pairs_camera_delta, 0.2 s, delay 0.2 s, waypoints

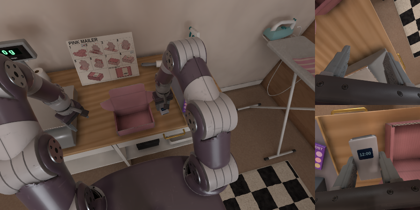R 26 8 854, 0 55 84, -94 30 -19, 46. L -371 81 726, 0 53 85, -46 75 -47, 68. Base. Camera 1678, 1 -54 -84

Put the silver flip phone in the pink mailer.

R: position x=-100 y=+16 z=-11 rotation rx=-0.3 ry=-1.5 rz=-1.7 grip=-3 | L: position x=+0 y=+0 z=+0 | base forward=+0 left=+0 turn_left=+0.0
